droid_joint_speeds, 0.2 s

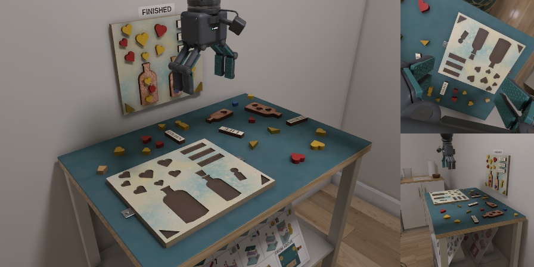R joints 152 5 45 100 -25 -65 52, 627 102 235, 0 0 -100, 0 100 0, 112. Torso joints 462. Base. Camera 157 582 477, 63 -62 -47, -71 -70 -2

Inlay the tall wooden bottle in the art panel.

[0.00, 0.03, -0.03, 0.02, -0.02, 0.01, -0.03, 0.29, 0.000, 0.000, 0.000, 0.00]
